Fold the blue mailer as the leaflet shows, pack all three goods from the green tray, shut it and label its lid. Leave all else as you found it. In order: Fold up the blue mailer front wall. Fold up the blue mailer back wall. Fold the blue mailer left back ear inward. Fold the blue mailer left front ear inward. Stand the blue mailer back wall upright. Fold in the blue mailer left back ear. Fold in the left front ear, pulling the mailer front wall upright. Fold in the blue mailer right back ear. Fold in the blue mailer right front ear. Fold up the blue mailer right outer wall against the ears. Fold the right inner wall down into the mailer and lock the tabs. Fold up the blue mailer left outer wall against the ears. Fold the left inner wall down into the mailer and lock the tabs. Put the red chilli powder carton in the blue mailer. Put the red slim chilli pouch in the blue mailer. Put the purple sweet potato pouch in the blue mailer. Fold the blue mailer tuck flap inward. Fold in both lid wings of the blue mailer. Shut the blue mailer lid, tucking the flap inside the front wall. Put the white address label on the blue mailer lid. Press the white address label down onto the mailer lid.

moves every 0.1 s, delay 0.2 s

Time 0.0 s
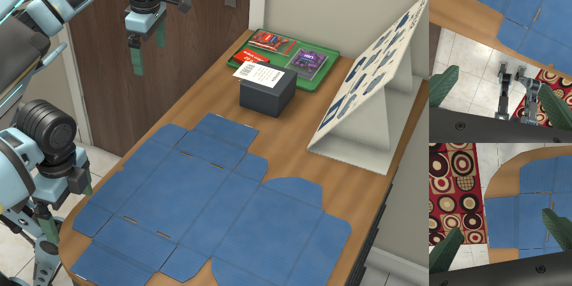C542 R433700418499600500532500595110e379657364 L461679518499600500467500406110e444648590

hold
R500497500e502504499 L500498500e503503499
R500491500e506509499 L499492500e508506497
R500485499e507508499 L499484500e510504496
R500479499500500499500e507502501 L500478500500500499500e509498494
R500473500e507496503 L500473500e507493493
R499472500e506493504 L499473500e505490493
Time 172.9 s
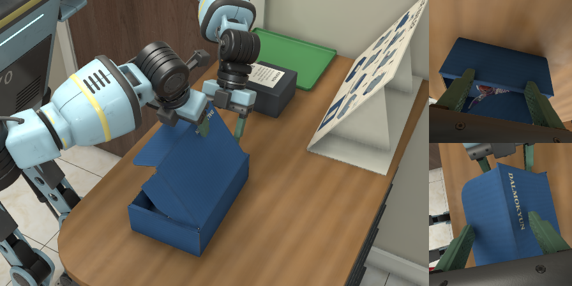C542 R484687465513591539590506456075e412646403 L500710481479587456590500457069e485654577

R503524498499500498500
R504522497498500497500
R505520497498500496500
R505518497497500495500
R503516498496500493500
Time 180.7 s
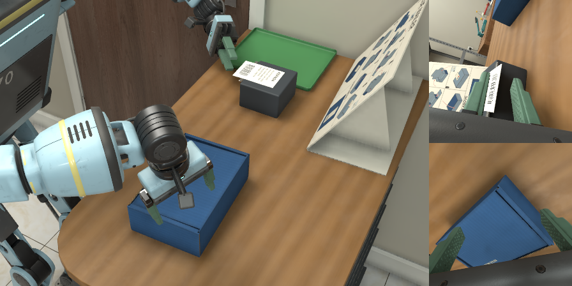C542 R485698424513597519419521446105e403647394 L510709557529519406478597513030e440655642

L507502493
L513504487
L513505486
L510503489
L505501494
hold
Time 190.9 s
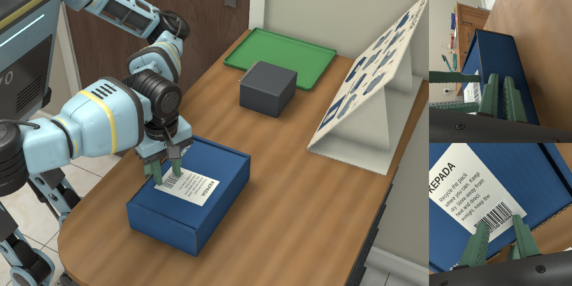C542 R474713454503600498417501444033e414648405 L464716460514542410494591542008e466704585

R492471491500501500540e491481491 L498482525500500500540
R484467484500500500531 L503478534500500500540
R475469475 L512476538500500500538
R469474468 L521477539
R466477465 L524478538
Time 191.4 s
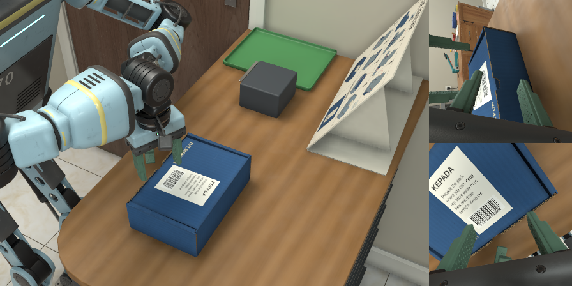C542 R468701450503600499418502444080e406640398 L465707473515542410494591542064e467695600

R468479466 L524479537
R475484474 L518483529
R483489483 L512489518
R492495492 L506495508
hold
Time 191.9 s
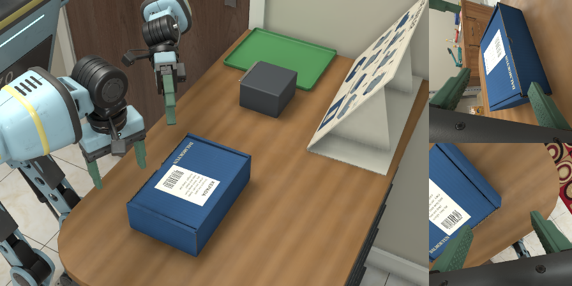C542 R451689433503600499417502444080e389637385 L476696492515542410494591541080e464676618

hold
hold
hold
hold
hold
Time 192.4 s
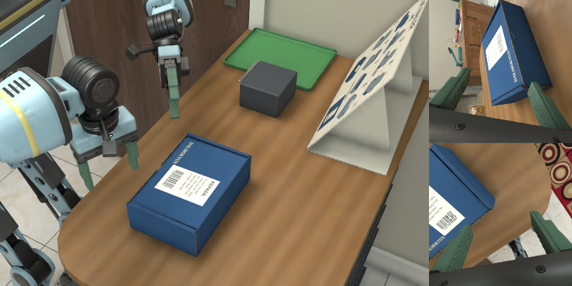C542 R451688432503600499417502444080e389637385 L477695492515542410494591541080e464676619

hold
hold
hold
hold
hold
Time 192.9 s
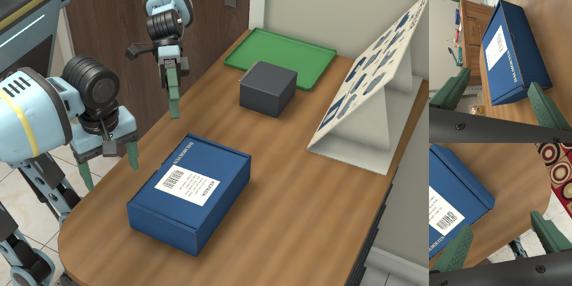C542 R451688432502600499417501444080e389637385 L477695492515542410494591541080e464676619

hold
hold
hold
hold
hold
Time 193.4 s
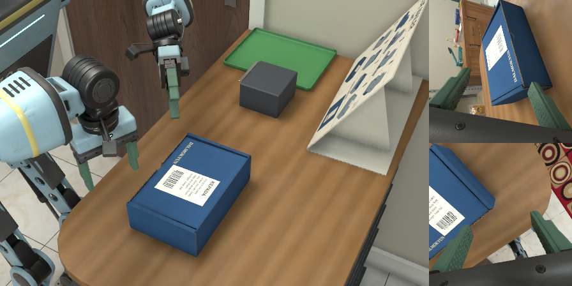C542 R451688432502600499417501444080e389637385 L477695492515542410494591541080e464676619

done
